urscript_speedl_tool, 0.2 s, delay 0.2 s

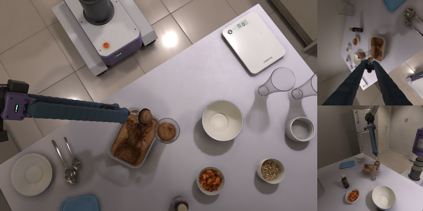R -133 768 114, 68 73 3, -68 62 39, 20. Camera 985, 0 98 18, 100 0 0

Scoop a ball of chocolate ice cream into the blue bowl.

speedl(in_tool([-0.145, -0.080, 0.145, 0.08, 0.09, 0.39]), a=5)
rq_move(255)
